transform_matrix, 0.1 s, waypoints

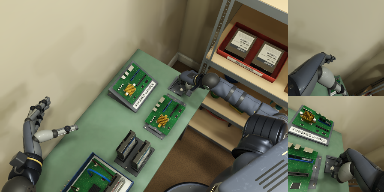R 388 -490 51, 6 7 -100, 90 -43 2, 9, tips 15 29 124, 15 63 125, 6 43 74, -10 40 66, -21 39 59. L 592 9 541, -22 -92 -31, -97 24 0, 96, tips 15 12 123, 21 -106 124, 4 -106 125, -13 -107 122, -28 -104 102. Camera 251 147 1251, 21 -38 -90, -88 -48 0
right matrix: 0.423 0.904 0.056 0.388 0.902 -0.426 0.068 -0.490 0.086 0.022 -0.996 0.051; gripper: 0.009; thumb: 0.015 0.029 0.124; index: 0.015 0.063 0.125; middle: 0.006 0.043 0.074; ring: -0.010 0.040 0.066; little: -0.021 0.039 0.059
left matrix: -0.070 -0.972 -0.225 0.592 -0.306 0.235 -0.923 0.009 0.949 0.004 -0.314 0.541; gripper: 0.096; thumb: 0.015 0.012 0.123; index: 0.021 -0.106 0.124; middle: 0.004 -0.106 0.125; ring: -0.013 -0.107 0.122; little: -0.028 -0.104 0.102

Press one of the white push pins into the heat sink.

right matrix: 0.423 0.904 0.057 0.387 0.902 -0.426 0.068 -0.489 0.086 0.022 -0.996 0.052; gripper: 0.010; thumb: 0.015 0.029 0.125; index: 0.015 0.065 0.126; middle: 0.006 0.043 0.075; ring: -0.010 0.040 0.067
left matrix: -0.070 -0.972 -0.225 0.592 -0.306 0.235 -0.923 0.009 0.950 0.004 -0.314 0.541
